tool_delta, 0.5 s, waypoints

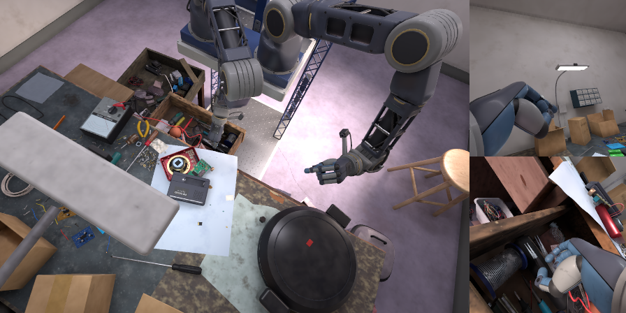R 10 958 519, 2 100 5, -33 6 -94, 6, tips 14 26 91, 15 53 92, 6 36 59, -8 34 52. L 247 562 232, -95 30 -6, 20 76 62, 0, tips 18 -37 67, 15 -39 104, 5 -37 62, -9 -34 56. Camera 1639, 8 90 43, 100 -9 0

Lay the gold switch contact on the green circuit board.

R500499476500500500499t500500500i500500500m500500503r500500502 Lt500500500i500499500m501500500r500501501
